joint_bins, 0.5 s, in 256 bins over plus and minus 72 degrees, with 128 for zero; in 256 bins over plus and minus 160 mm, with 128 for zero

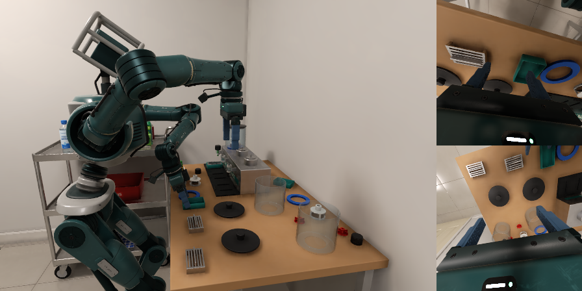R joints 139 47 -124 99 -59 91 -138, 439 -258 321, 0 0 -100, 0 100 0, 110. L joints 91 -11 -109 106 68 -81 123, 302 -109 58, 33 0 -94, -1 100 0, 76. Torso joints 359. Base. Camera 265 -1005 504, 17 95 -25, 98 -18 0

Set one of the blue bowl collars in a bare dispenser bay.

128 128 128 128 128 128 128 255 130 135 130 134 130 130 119 255 128 128 128 128
